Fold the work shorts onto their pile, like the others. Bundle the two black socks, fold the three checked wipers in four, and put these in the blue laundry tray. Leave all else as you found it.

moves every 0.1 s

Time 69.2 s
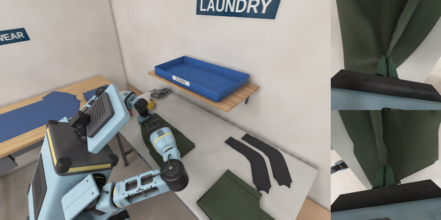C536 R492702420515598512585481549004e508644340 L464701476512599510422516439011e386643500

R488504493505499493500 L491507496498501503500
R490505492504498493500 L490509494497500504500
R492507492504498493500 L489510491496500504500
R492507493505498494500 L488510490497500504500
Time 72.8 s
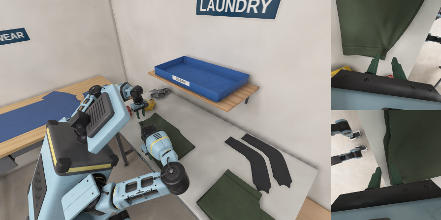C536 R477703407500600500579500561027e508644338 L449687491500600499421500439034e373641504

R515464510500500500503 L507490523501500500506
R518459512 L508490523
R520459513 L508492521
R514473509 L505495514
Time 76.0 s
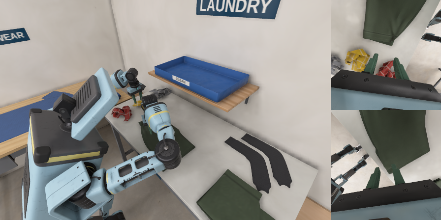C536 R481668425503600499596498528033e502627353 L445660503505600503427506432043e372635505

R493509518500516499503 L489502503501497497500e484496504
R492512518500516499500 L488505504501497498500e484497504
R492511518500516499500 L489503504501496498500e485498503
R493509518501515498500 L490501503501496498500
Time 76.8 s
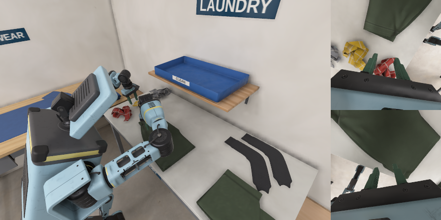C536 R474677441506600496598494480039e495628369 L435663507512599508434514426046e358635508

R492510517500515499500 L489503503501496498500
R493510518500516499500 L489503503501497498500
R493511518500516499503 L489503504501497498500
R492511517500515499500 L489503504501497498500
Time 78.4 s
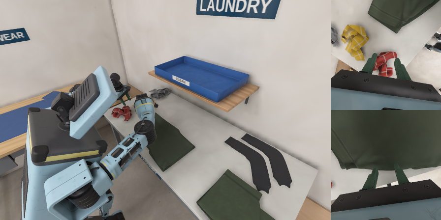C536 R465691464507599491561489421045e474635393 L421667511520597515449524417049e338639508

hold
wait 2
B501501500
B503506500
B505512500
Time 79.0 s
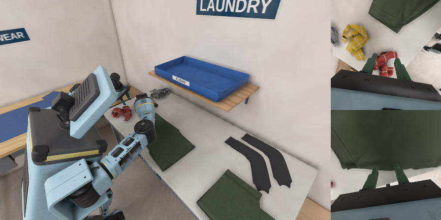C536 R465691464507599492561489421045e474635394 L421667512520597516449524417049e337639509

B508518500
B510524499
B512528499
B514531500
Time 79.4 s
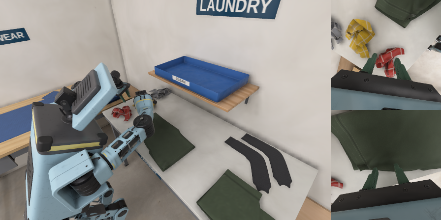C536 R462691477507599492561489421045e471635404 L418667524520597516449524417049e335638519

B515534500
B515535499
B514534499
B514532500
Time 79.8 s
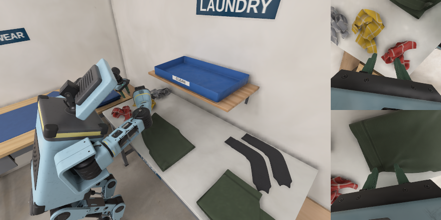C536 R458691493507599491561489421045e467635420 L414667541520597515449524417049e331639535

B513530500
B512526499
B509521499
B507516500
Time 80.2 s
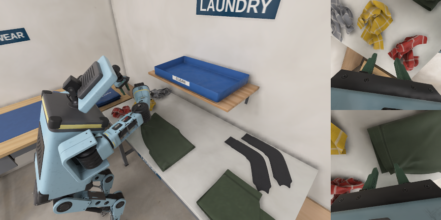C536 R455691504507599491561489421045e464635432 L412667552520597515449524418049e328639548

B504510500
B502504500
hold
hold
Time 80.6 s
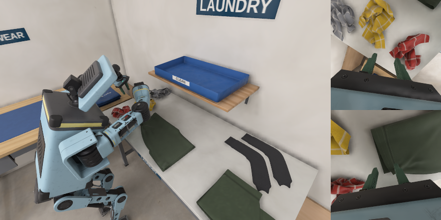C536 R455691506507599491561489421045e463635435 L411667554520597515449524418049e327639550

hold
hold
R502519500501500501500
R505538499
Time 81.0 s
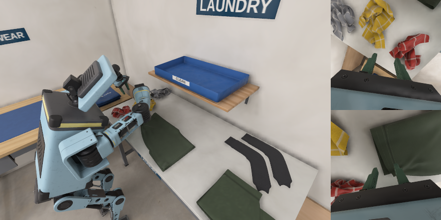C536 R455697505506600492561490421045e464637434 L411667554520597515449524418049e327638550

R506545498502500502500
R505541499
R502525499
R500508500
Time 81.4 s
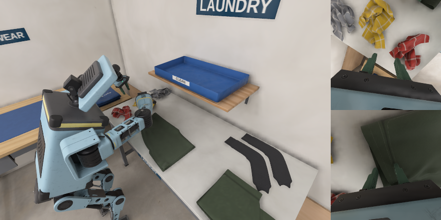C536 R457711505505600494561492421045e466646433 L411667554520597515449524418049e327639550

hold
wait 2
R500502499
R500503499
R501504500
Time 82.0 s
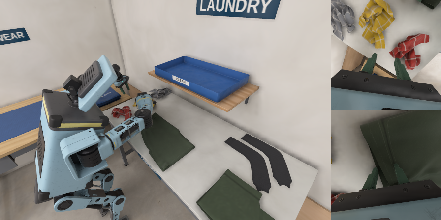C536 R457712505505600494561492421045e466646433 L411667554520597515449524418049e327639550

R501503500
R500503500
R500504500
R500504500
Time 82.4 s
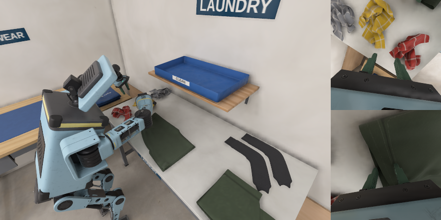C536 R457713505505600494561492421045e466647433 L411667554520597515449524418049e327639550

R500504500
R501504500501500500497
hold
R500503500500500501500
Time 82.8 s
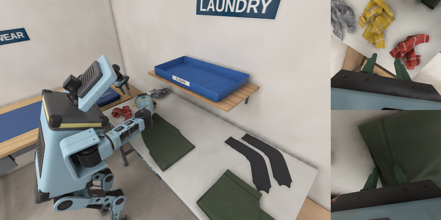C536 R457713505505600495561493421042e466647433 L411667554520597515449524418049e327638550

R500503500
hold
hold
R500503500500500500495
hold
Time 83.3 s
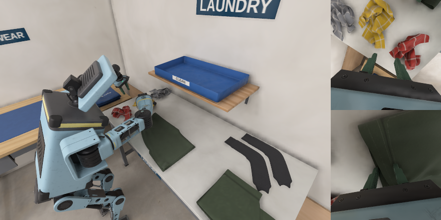C536 R457713505505600494561492421039e466647433 L411667554520597515449524418049e327639550

R500503500
R500504500
R500503500501500501494
R500503499
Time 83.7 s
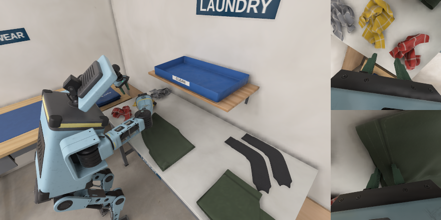C536 R457713504505600494561492421032e466647433 L411667554520597515449524418049e327639550

R500504500
hold
R500503500500500500494
hold
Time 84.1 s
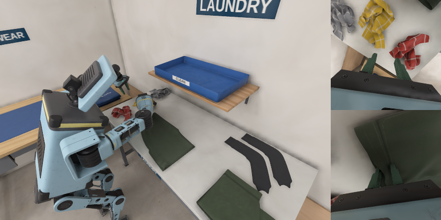C536 R457713504505600494561493421026e466647432 L411667554520597515449524418049e327639550

R500504500
hold
R500503500500500501494
R501503499
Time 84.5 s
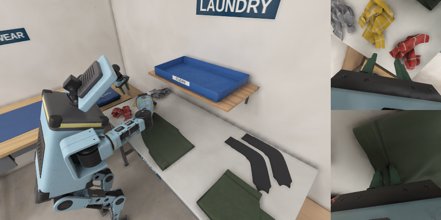C536 R458713504504600494561492421020e466647432 L411667554520597515449524418049e327639550

R500504500500500500494
R500504499
R500504500
R500503500
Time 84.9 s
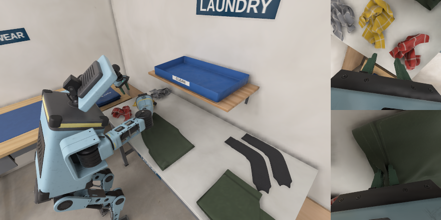C536 R458713504505600494561492421015e467647432 L411667554520597515449524418049e327639550

R500503500501500501494
hold
R501504499
hold
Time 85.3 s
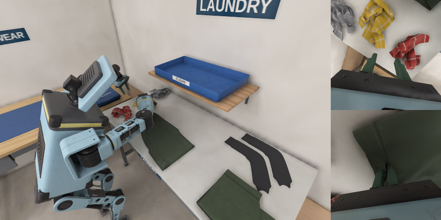C536 R458713504504600495561493421011e467647431 L411667554520597515449524418049e327639550

R501504499499500500495
hold
R501504499500500500500
R502504498
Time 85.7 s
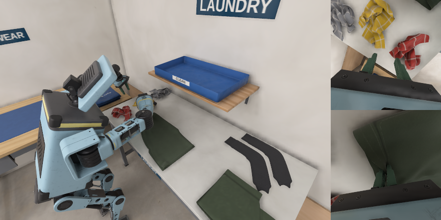C536 R458713503504600495561493421008e467647432 L411667554520597515449524418049e327639550

hold
hold
hold
R501503499
hold
R502504499
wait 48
R502496498
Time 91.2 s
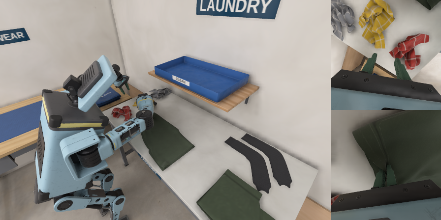C536 R458713503504600495561493421007e468647431 L411667554520597515449524418049e327639550

R503489497
R504485496
R503483496
R503482497
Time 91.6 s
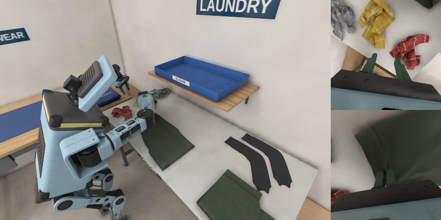C536 R459707502504600495561493421006e470643429 L411667554520597515449524418049e327639550

R503484497500500500490
R502490498
hold
hold
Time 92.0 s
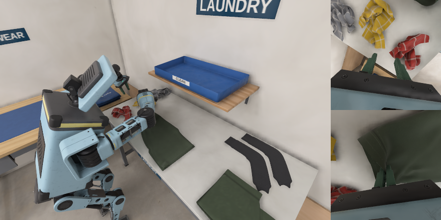C536 R460702501504600495561493421005e471641428 L411667554520597515449524418049e327638550

hold
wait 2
R496510504499500499500
R493520508498499498500
R492521509497499498500
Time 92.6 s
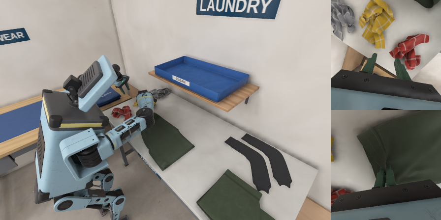C536 R459707502505600493561491421005e468643431 L411667554520597515449524418049e327639550

R493515509498500498515
R493509508499500498500
R494504507499500499530
R495502506
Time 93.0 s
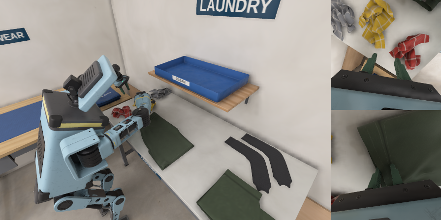C536 R456711506508599490561487422034e461646436 L411667554520597515449524418049e327638550

R496502505
hold
hold
hold
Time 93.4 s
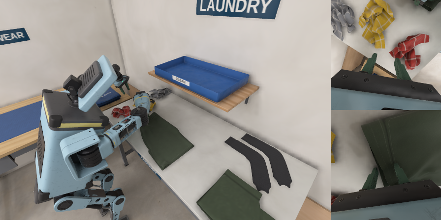C536 R455712507508599490561487422045e460646437 L411667554520597515449524418049e327638550

hold
R500502500
R500503500
R500504500
R501504500
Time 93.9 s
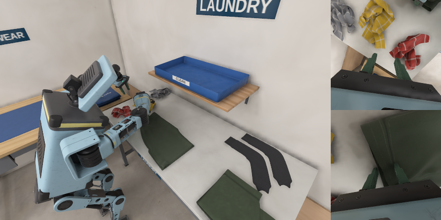C536 R455713507508599490561487422045e459647437 L411667554520597515449524418049e327639550

R501504499
R500504499
R500504500
hold
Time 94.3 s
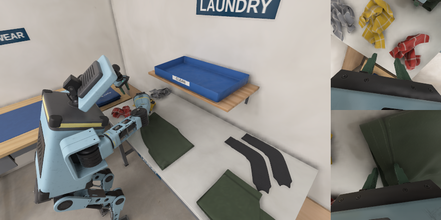C536 R455713507508599490561487422045e460647437 L411667554520597515449524418049e327638550

hold
hold
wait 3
R501504499500500500493
hold
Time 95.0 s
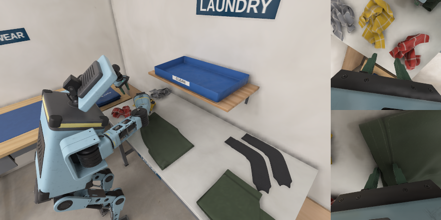C536 R455714507507599490561488422039e460647437 L411667554520597515449524418049e327639550

R502503498499500499494
hold
R501503499499500499494
R501503499498500499500
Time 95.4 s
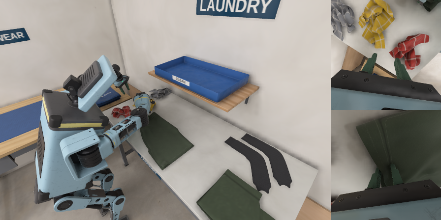C536 R456713506509599488561485422027e460647437 L411667554520597515449524418049e327639550

R501504499498500499494
R501504499498500498500
R500504499498500498493
R501503499497500498500
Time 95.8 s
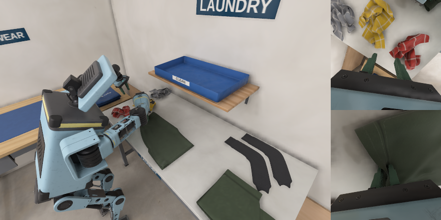C536 R456713506512598485560480423017e457647439 L411667554520597515449524418049e327638550

Re495506503
R500504499499500499493
R500503499499500499500e498508500
R501504499
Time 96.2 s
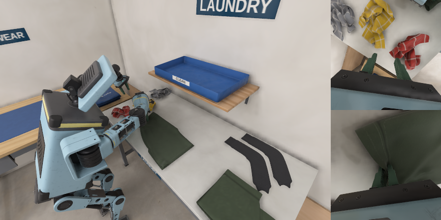C536 R456713506514597482560478423013e456649440 L411667554520597515449524418049e327639550

R501504499498500499500e495511501
hold
R500504499499500500496e497514499
R501504499500500500508
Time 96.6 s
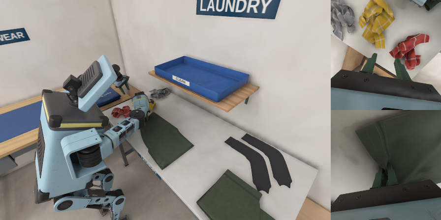C536 R456713506515597481560476423011e454652440 L411667554520597515449524418049e327638550

hold
R500501500
hold
hold
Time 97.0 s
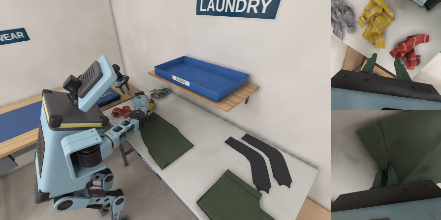C536 R456713506515597481560476423012e454653440 L411667554520597515449524418049e327639550

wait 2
R500501500500500500494
R500501500500500500494
R500501500500500500494
R500502500500500501495
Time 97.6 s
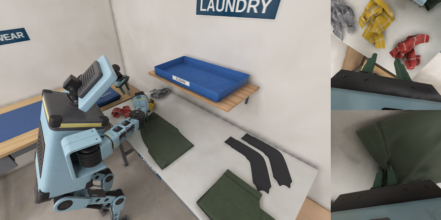C536 R456713506515597481560476423009e454653440 L411667554520597515449524418049e327638550

R500502500500500501495
hold
hold
hold
R503494497501498501500
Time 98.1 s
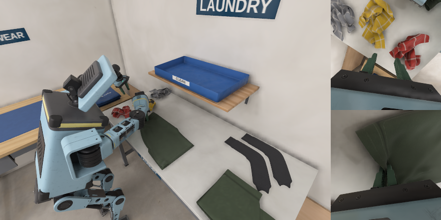C536 R456712506515597481560476424009e454653440 L411667554520597515449524418049e327638550

R505486494503497503500
R506482493503496504500
R505481494503496504500
R505481494503496503500
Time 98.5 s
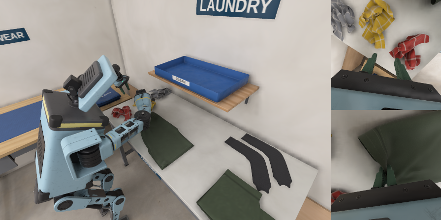C536 R458706503511598486565482426008e463651435 L411667554520597515449524418049e327639550

R505482494503497503500
R503489496
R501497499500499501500
hold
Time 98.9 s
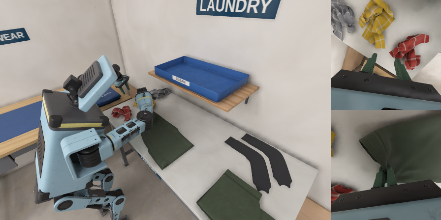C536 R460701501509599489567486427008e467649432 L411667554520597515449524418049e327638550

hold
hold
hold
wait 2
R508485489501500501500
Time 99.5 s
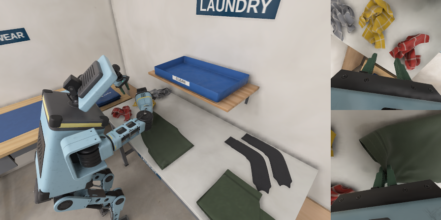C536 R459700501508599489568486428008e466649432 L411667554520597515449524418049e327638550

R517471478502500502500
R522465474503500502500e532475471
R521466474503500502500e529468471
R520465475502500503500e524470472
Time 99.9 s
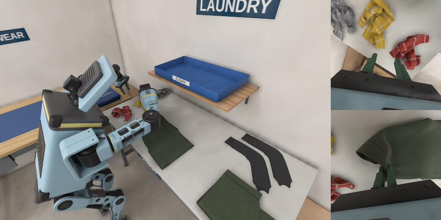C536 R468686490506600494568491427008e479640420 L411667554520597515449524418049e327638550

R520466475502500503500e521475470
R521465474502500502500e518475471
R521466474502500502500e516477469
R520466475502500503500e513479472
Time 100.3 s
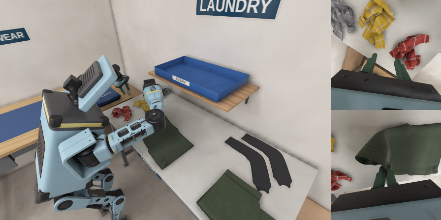C536 R477671478502600497568496427008e487629407 L411667554520597515449524418049e327639550

R520466475502500502500e511475470 Le500499500
R521466475502499501500e508476471
R521465474501497501500e505475473
R522465473500495500500e502473474
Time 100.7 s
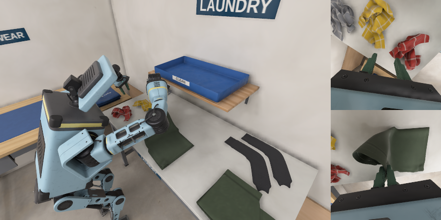C536 R486656467501600500570499429008e490619394 L411667554520597515449524418049e327639550

R523464474500495499500e499470474
R523466473499495499500e498475477
R524465473499494499500e496476478
R524465474499494499500e495479480
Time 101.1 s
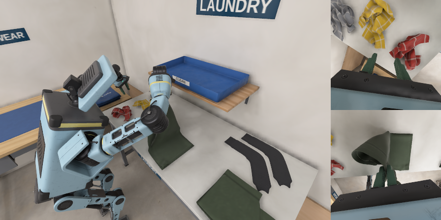C536 R496640455502600499576498435008e489607383 L411667554520597515449524418049e327639550

R523465475499494499500e496485485
R522466475499494498500e497489487
R521468476499494498500e496488489
R520469477499492497500
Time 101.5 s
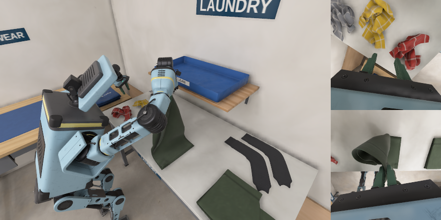C536 R506626444504600498581495442008e487601377 L411667554520597515449524418049e327639550

R519469478498491495500
R519470478497489493500e490482490
R520470478497487491500e488478488
R520470478497486490500e488480487
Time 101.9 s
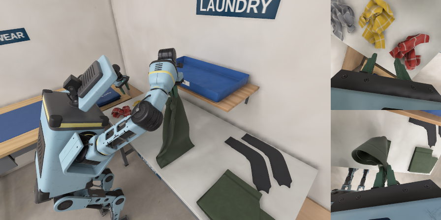C536 R514613434515599495589484458008e483594373 L411667554520597515449524418049e327639550

R519472478497486490500e490484488
R518473480496487490500e491488490
R516474483496487490500
R513476487497486490500
